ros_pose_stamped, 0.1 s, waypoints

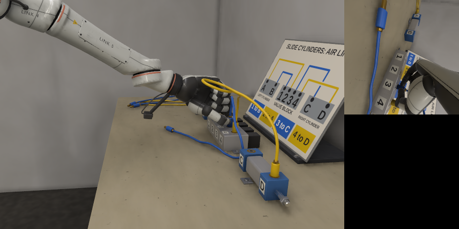R 919 173 62, 64 -62 -46, 67 74 -6, 0, tips 25 53 154, 26 81 157, 9 64 89, -14 62 79, -32 60 72. Base. Camera 533 -594 332, 24 93 -28, 97 -25 0
pose: {position: {x: 0.9188, y: 0.1733, z: 0.0620}, orientation: {x: 0.295, y: 0.802, z: -0.212, w: 0.475}}
gripper: {position: 0.0000}
thumb: {thumb_x: 0.0246, thumb_y: 0.0526, thumb_z: 0.1538}
index: {index_x: 0.0257, index_y: 0.0813, index_z: 0.1570}
middle: {middle_x: 0.0094, middle_y: 0.0638, middle_z: 0.0886}
ring: {ring_x: -0.0143, ring_y: 0.0616, ring_z: 0.0791}
little: {little_x: -0.0316, little_y: 0.0596, little_z: 0.0717}
base: {forward: 0.0000, left: 0.0000, turn_left: 0.000}

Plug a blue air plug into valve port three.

pose: {position: {x: 0.9169, y: 0.1709, z: 0.0571}, orientation: {x: 0.292, y: 0.804, z: -0.217, w: 0.471}}
gripper: {position: 0.0001}
thumb: {thumb_x: 0.0276, thumb_y: 0.0719, thumb_z: 0.1433}
index: {index_x: 0.0302, index_y: 0.0591, index_z: 0.1434}
middle: {middle_x: 0.0093, middle_y: 0.0638, middle_z: 0.0887}
ring: {ring_x: -0.0144, ring_y: 0.0612, ring_z: 0.0789}
little: {little_x: -0.0309, little_y: 0.0600, little_z: 0.0715}
base: {forward: -0.0005, left: -0.0003, turn_left: 0.000}
